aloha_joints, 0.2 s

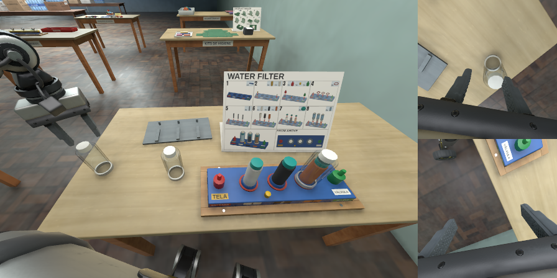R joints 139 90 -120 112 -83 107 -72, 329 -431 228, 1 0 -100, 100 9 1, 110. L joints 92 97 -82 118 -85 98 -109, 305 432 181, 0 -1 -100, -76 65 0, 53. Torso joints 350. Base. Head 15 46. Camera 118 21 464, 67 18 -72, 26 -97 0
[1.600, 1.691, -1.435, 2.065, -1.490, 1.717, -1.902, 0.49, 2.420, 1.577, -2.095, 1.955, -1.447, 1.866, -1.258, 1.00, 0.350, 0.000, 0.000, 0.000, 0.259, 0.800]

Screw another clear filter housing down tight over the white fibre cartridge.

[1.581, 1.729, -1.450, 1.991, -1.514, 1.692, -1.876, 0.49, 2.423, 1.574, -2.093, 1.952, -1.444, 1.870, -1.258, 1.00, 0.348, 0.000, 0.000, 0.000, 0.258, 0.799]
